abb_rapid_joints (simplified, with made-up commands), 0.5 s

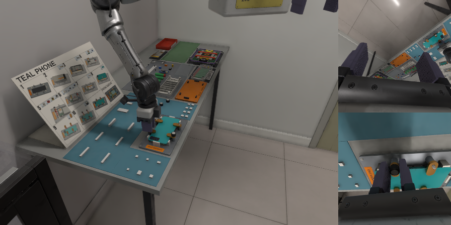R joints 45 81 -100 104 62 -40 -26, 277 -502 850, 0 0 -100, -89 46 0, 20. L joints 99 8 -81 96 100 -99 90, 444 -66 1290, 0 0 -100, 0 -100 0, 94. Torso joints 490. Base. Camera 1007 -599 1413, -80 20 -56, 24 97 0
T_ROB_R: MoveAbsJ [44.8,80.9,-100.0,103.8,61.7,-40.4,-25.6], v10, fine, tool0;
T_ROB_R: g_MoveTo 20.3;
T_ROB_L: MoveAbsJ [98.7,7.9,-81.5,96.0,99.7,-98.7,89.5], v10, fine, tool0;
T_ROB_L: g_MoveTo 94.0;
Set_torso [489.8];
Set_base [0.0,0.0,0.0];

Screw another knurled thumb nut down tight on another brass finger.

T_ROB_R: MoveAbsJ [44.9,80.6,-99.8,104.0,61.5,-40.7,-25.1], v10, fine, tool0;
T_ROB_R: g_MoveTo 7.3;
